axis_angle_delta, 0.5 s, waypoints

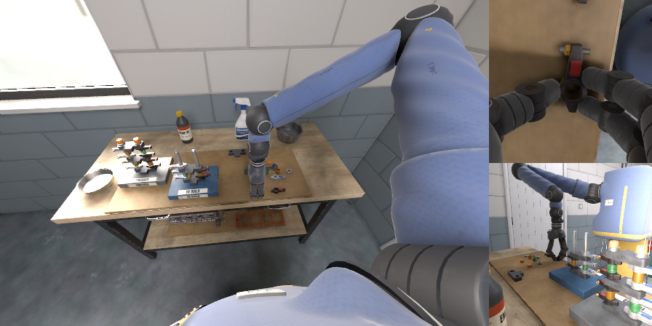R 541 -184 33, 0 1 -100, -99 16 0, 16, tips 0 -20 176, 15 19 177, -15 18 178. Base. Head -15 45. Camera 134 -27 655, 68 -18 -72, -26 -97 0

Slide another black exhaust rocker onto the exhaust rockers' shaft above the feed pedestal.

position: 0.2 0.5 3.6; gripper: 0.1; thumb: 0.0 0.9 -0.3; index: 0.0 -0.8 -0.2; middle: 0.0 -0.7 -0.2
base: 0.0 0.0 0.0
